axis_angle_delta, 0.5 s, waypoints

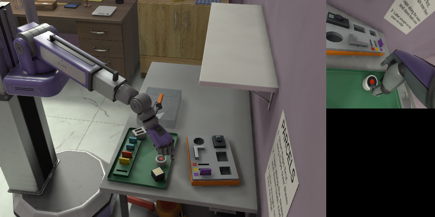R 653 -295 73, 0 1 -100, 82 -57 0, 39, tips 15 7 122, 15 86 123, 7 36 87, -9 32 78, -18 32 70. Base. Camera 768 -1238 997, -10 80 -59, 99 13 0

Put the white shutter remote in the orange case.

position: -1.5 0.5 -1.7; rotation: -0.10 0.01 -1.00 1.3; gripper: 3.9; thumb: -0.1 -0.1 0.0; index: 0.0 0.0 0.1; middle: 0.0 0.0 0.0; ring: 0.0 0.0 0.0; little: 0.0 0.0 0.0
